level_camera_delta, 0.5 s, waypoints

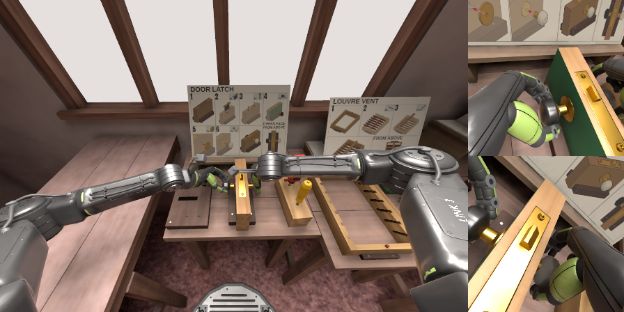R 91 519 370, 5 99 -10, -1 10 100, 55, tips 15 12 124, 24 82 125, 6 82 125, -10 40 66, -21 39 60. L -33 504 361, 71 69 -14, 1 -21 -98, 39, tips 15 -19 124, 24 -73 125, 6 -73 125, -10 -43 56, -22 -42 51. Base. Head 0 43. Camera 593, 0 69 72, 100 0 0

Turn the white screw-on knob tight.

R497462518500500500489t499501500i499499500m500499500r500500500l500500500 L500500500500498501485t505471493i497516496m500515495r500500500l501500501 B500500500
